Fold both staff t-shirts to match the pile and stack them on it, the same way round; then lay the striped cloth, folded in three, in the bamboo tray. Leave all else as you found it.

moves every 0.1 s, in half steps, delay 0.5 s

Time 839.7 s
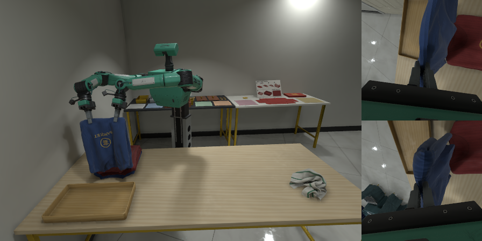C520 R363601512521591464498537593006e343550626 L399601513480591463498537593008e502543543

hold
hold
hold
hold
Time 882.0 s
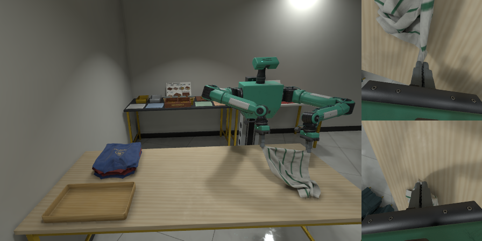C520 R616645509501596471497529596002e546575585 L694660515500598479496521598002e776603569

R497426487490500499500 L496414482487500501500
R495428486490500499500 L496416484488500499500
R495428486490500499500 L496414484488500499500e487458501
R495428486489500501500 L496414484488500499500
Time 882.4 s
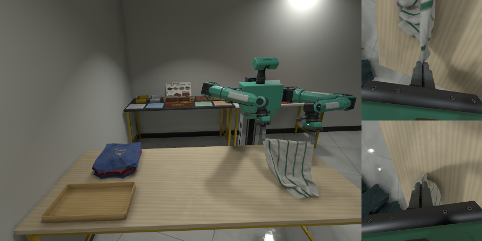C520 R615630506501593464498536593002e545570588 L693643511501596470497530595003e776595569

R495428488489500501500 L496414484487500501500
R495426488489500501500 L496414484487500501500
R495428486490502499500 L496414484488500499500
R497428487488500499500 L496414484488500499500
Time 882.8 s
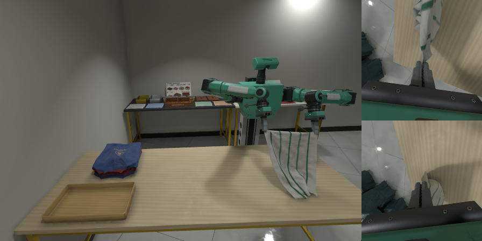C520 R614615503501591458498542591002e546565590 L693626507501593462498538593003e774587569

R498428485488500499500e514476504 L496416482488498499500e481460503
R497428487490500499500 L496414482485500500500e482458506
R500428485489500501500 L498414483485500500500
R500428485489500501500 L498414483487500501500
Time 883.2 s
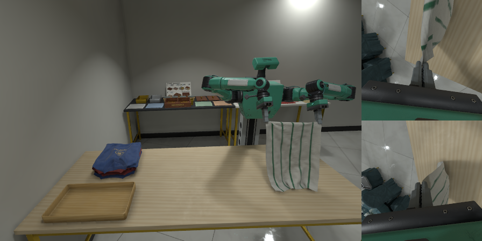C520 R613601500501587451497549587002e547560592 L692608503501589455498545589003e772579569

R498428485490500499500 L499414481488500499500
R498428485490500499500 L497414481488500499500
R498428485488500499500 L496414482487500501500
R497432487489500501500 L498420485487500501500e476466506
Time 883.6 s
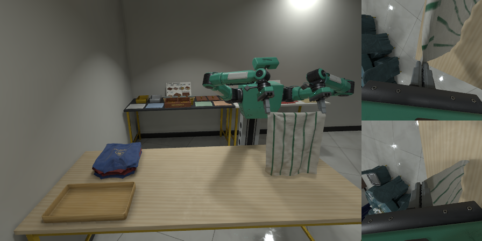C520 R612586496502584445498555584002e549555594 L691591499501585447498553585003e768571570

R500456492494500500500 L500448492
L501480498
L502498501498500499500
hold
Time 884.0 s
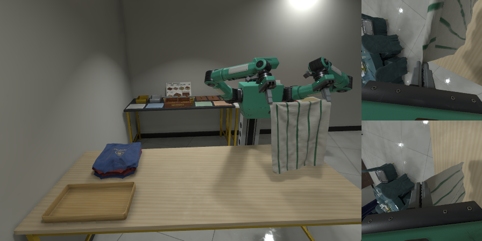C520 R612574493502580440498560580002e552551594 L691576495501581441498559581003e763563571

hold
L501496504
R501496504
hold
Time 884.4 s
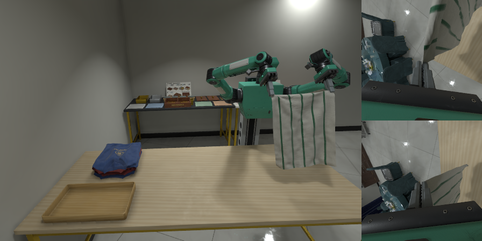C520 R612563490502577436498564577002e554548594 L690563492501577436498564577003e760558572

hold
hold
hold
hold
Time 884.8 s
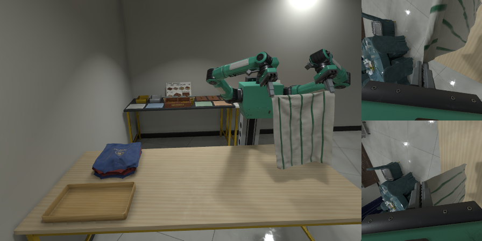C520 R612563490502577436498564577002e554548594 L690563491502577436498564577003e760558572

hold
hold
hold
hold
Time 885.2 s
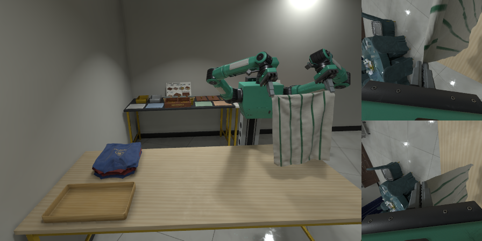C520 R612563490502577436498564577002e554548594 L690563491502577436498564577003e760558572

hold
hold
hold
hold
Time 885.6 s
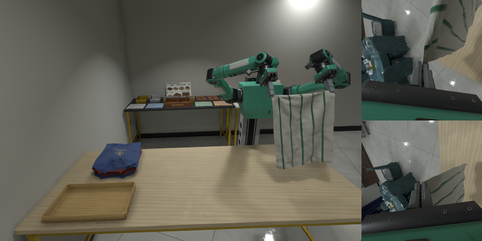C520 R612563490502577436498564577002e554548594 L690563492502577436498564577003e760558572

hold
hold
hold
hold
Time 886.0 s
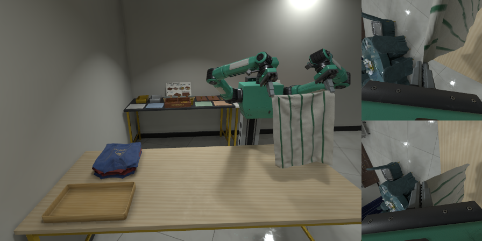C520 R612563490502577436498564577002e554548594 L690563492502577436498564577003e760558572

hold
hold
hold
hold
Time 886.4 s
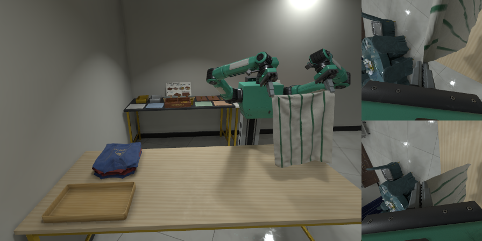C520 R612563490502577436498564577002e554548594 L690563492502577436498564577003e760558572

hold
hold
hold
hold
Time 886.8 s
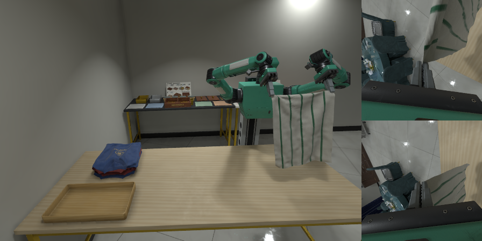C520 R612563490502577436498564577002e554548594 L690563492502577436498564577003e760558572

hold
hold
hold
hold
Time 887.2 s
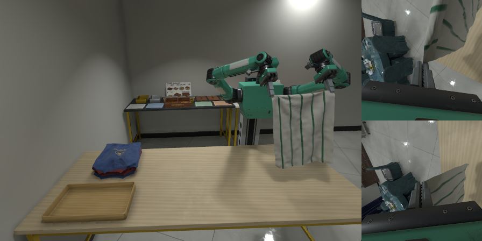C520 R612563490502577436498564577002e554548594 L690563492502577436498564577003e760558572

hold
hold
hold
hold
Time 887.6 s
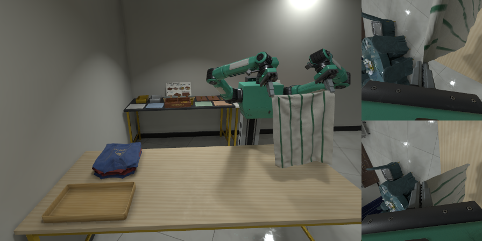C520 R612563490502577436498564577002e554548594 L690563492502577436498564577003e760558572

hold
hold
hold
hold
